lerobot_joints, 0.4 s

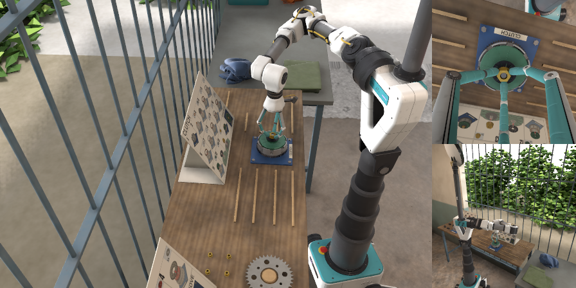R joints 46 83 -61 131 -104 83 172, 295 -301 101, 0 0 -100, 56 83 0, 23, tips 0 -18 199, 16 9 199, -15 9 198. Torso joints 462. Base. Camera 683 931 1257, -9 -72 -68, -98 17 -5
{"j1.pos": 46.3, "j2.pos": 82.6, "j3.pos": -61.1, "j4.pos": 131.5, "j5.pos": -104.0, "j6.pos": 82.7, "j7.pos": 172.1, "grip.pos": 13, "thumb_x.pos": 0.0, "thumb_y.pos": -18.4, "thumb_z.pos": 198.8, "index_x.pos": 16.0, "index_y.pos": 9.2, "index_z.pos": 198.8, "middle_x.pos": -15.2, "middle_y.pos": 8.9, "middle_z.pos": 198.5, "t1.pos": 461.6, "forward.pos": 0.0, "left.pos": 0.0, "turn_left.pos": 0.0}

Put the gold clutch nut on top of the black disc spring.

{"j1.pos": 46.2, "j2.pos": 82.7, "j3.pos": -61.1, "j4.pos": 131.5, "j5.pos": -104.0, "j6.pos": 82.6, "j7.pos": 172.0, "grip.pos": 19, "thumb_x.pos": 0.0, "thumb_y.pos": -23.9, "thumb_z.pos": 199.3, "index_x.pos": 19.9, "index_y.pos": 12.1, "index_z.pos": 199.1, "middle_x.pos": -19.3, "middle_y.pos": 10.9, "middle_z.pos": 199.0, "t1.pos": 461.6, "forward.pos": 0.0, "left.pos": 0.0, "turn_left.pos": 0.0}
